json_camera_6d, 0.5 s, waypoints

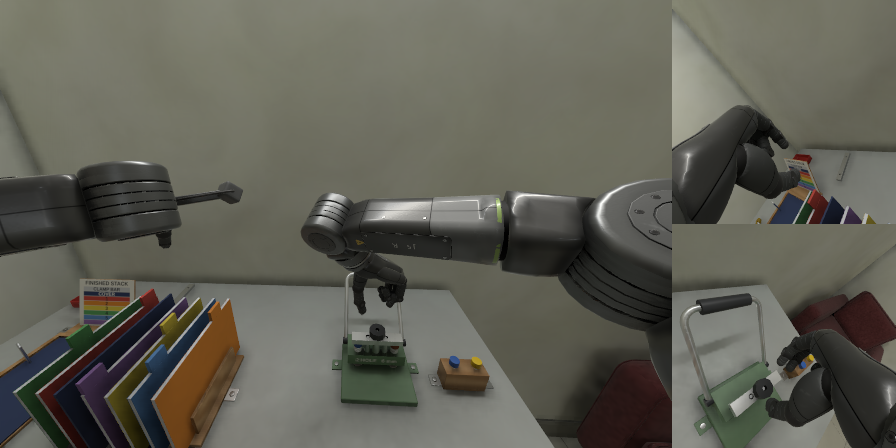R 80 161 455, 1 94 35, 90 -16 41, 44, tips 15 17 124, 24 76 125, 6 77 125, -10 40 66, -21 39 60. L -322 15 415, -37 62 70, 53 75 -38, 18, tips 15 -24 125, 15 -69 126, 6 -44 74, -10 -40 66, -22 -39 60. Base. Camera 490, 0 -94 -35
{"right": {"position": [0.080, 0.161, 0.455], "rotation": [-0.441, -0.313, 0.841, 0.897, -0.159, 0.411], "gripper": 0.044, "thumb": [0.015, 0.017, 0.124], "index": [0.024, 0.076, 0.125], "middle": [0.006, 0.077, 0.125], "ring": [-0.010, 0.040, 0.066], "little": [-0.021, 0.039, 0.060]}, "left": {"position": [-0.322, 0.015, 0.415], "rotation": [0.762, -0.230, 0.606, 0.533, 0.754, -0.384], "gripper": 0.018, "thumb": [0.015, -0.024, 0.125], "index": [0.015, -0.069, 0.126], "middle": [0.006, -0.044, 0.074], "ring": [-0.010, -0.040, 0.066], "little": [-0.022, -0.039, 0.060]}, "base": [0.000, 0.000, 0.000]}

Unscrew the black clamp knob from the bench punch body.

{"right": {"position": [0.082, 0.180, 0.460], "rotation": [-0.441, -0.313, 0.841, 0.897, -0.159, 0.412], "gripper": 0.040, "thumb": [0.015, 0.023, 0.124], "index": [0.024, 0.074, 0.125], "middle": [0.006, 0.074, 0.125], "ring": [-0.010, 0.040, 0.065], "little": [-0.021, 0.039, 0.059]}, "left": {"position": [-0.322, 0.015, 0.414], "rotation": [0.762, -0.230, 0.606, 0.533, 0.754, -0.384], "gripper": 0.018, "thumb": [0.015, -0.024, 0.125], "index": [0.015, -0.070, 0.126], "middle": [0.006, -0.044, 0.075], "ring": [-0.010, -0.040, 0.066], "little": [-0.022, -0.039, 0.060]}, "base": [0.000, 0.000, 0.000]}
